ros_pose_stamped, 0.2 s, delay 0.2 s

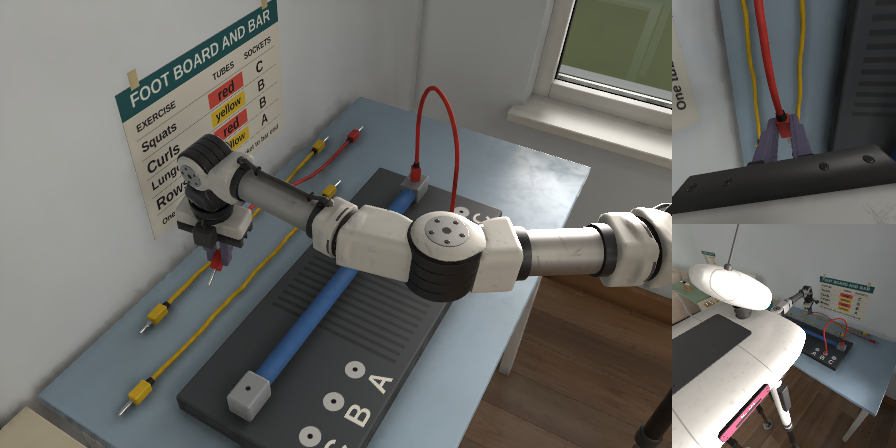R 922 190 97, 12 -9 -99, -98 -19 -11, 17. Base. Camera 389 743 855, 35 -64 -68, -88 -48 0
pose: {position: {x: 0.9224, y: 0.1898, z: 0.0975}, orientation: {x: -0.767, y: 0.637, z: -0.075, w: 0.006}}
gripper: {position: 0.0167}
base: {forward: 0.0000, left: 0.0000, turn_left: 0.000}

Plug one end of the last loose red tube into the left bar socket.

pose: {position: {x: 0.9133, y: 0.2516, z: 0.1213}, orientation: {x: -0.782, y: 0.584, z: -0.204, w: -0.076}}
gripper: {position: 0.0000}
